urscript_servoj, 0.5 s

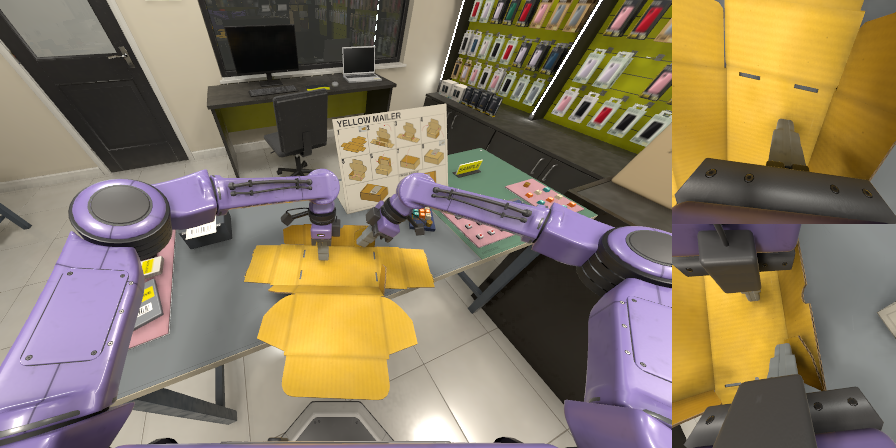R joints 101 41 74 93 -42 -69 -27, 540 -78 36, 1 50 -87, 100 -3 0, 0. L joints 110 12 59 77 -26 -93 -12, 508 34 15, -20 0 -98, 98 -3 -20, 0. Torso joints 674. Base. Head 0 46. Camera 129 0 532, 70 0 -72, 0 -100 0
servoj([1.7626, 0.7183, 1.2852, 1.6205, -0.7264, -1.1987, -0.4798]) # right
rq_move(255) # right
servoj([1.9249, 0.2076, 1.0382, 1.3449, -0.4528, -1.6256, -0.2022]) # left
rq_move(255) # left
set_torso([0.674])
set_base([0.000, 0.000, 0.0000])
set_head([-0.0020, 0.8011])

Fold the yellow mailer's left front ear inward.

servoj([1.9861, 0.5979, 1.2143, 1.6098, -0.6414, -1.4727, -0.2237]) # right
rq_move(146) # right
servoj([1.9067, 0.2026, 1.0330, 1.3380, -0.4586, -1.6169, -0.2091]) # left
set_base([0.000, 0.000, 0.0002])
